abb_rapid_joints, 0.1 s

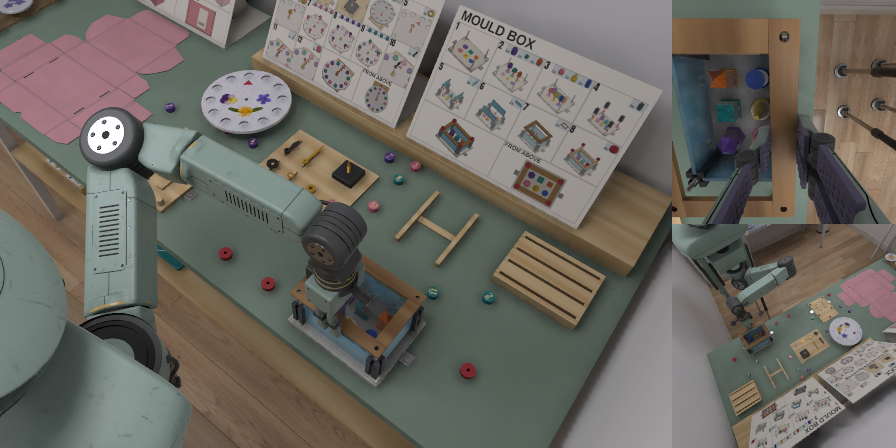R joints -43 109 74 134 66 88 7, 509 -158 116, 0 0 -100, -98 18 0, 22. Torso joints 619. Base. Camera 133 -368 987, 51 28 -81, 48 -88 0
MoveAbsJ [-42.6,108.6,74.5,134.0,66.2,87.7,6.6], vmax, fine, tool0;
g_MoveTo 22.5;
Set_torso [619.3];
Set_base [0.0,0.0,0.0];

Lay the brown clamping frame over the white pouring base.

MoveAbsJ [-42.5,108.2,75.3,134.4,66.7,87.3,6.4], vmax, fine, tool0;
g_MoveTo 0.2;
Set_base [0.0,-0.1,0.0];
